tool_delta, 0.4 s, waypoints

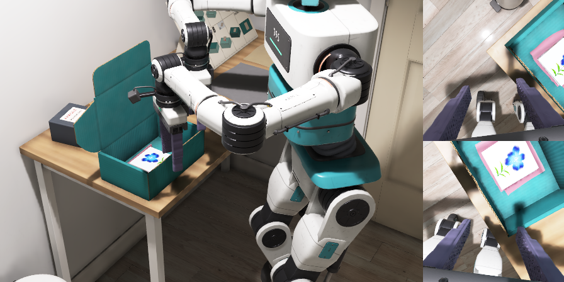R -41 948 1481, 0 100 1, -29 -1 96, 75. L -102 946 1291, 1 100 0, -37 0 93, 75. Base. Camera 1106, 0 57 82, 100 0 0

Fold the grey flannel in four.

R492496500501500492500 L515533501499500500500 B500500500
